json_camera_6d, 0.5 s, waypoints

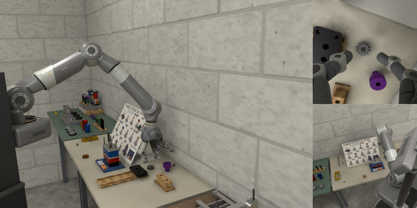R -29 281 1472, -2 95 30, 74 -19 65, 48, tips 0 -37 176, 30 125 157, 0 34 178, -30 124 158. Base. Camera 645, -3 -98 -21
{"arm": {"position": [-0.029, 0.281, 1.472], "rotation": [-0.672, -0.233, 0.703, 0.740, -0.187, 0.646], "gripper": 0.048, "thumb": [0.000, -0.037, 0.176], "index": [0.030, 0.125, 0.157], "middle": [0.000, 0.034, 0.178], "ring": [-0.030, 0.124, 0.158]}, "base": [0.000, 0.000, 0.000]}

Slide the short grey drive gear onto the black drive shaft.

{"arm": {"position": [-0.030, 0.324, 1.480], "rotation": [-0.664, -0.236, 0.710, 0.748, -0.184, 0.638], "gripper": 0.048, "thumb": [0.000, -0.037, 0.176], "index": [0.030, 0.125, 0.157], "middle": [0.000, 0.034, 0.178], "ring": [-0.030, 0.126, 0.157]}, "base": [0.000, 0.000, 0.000]}
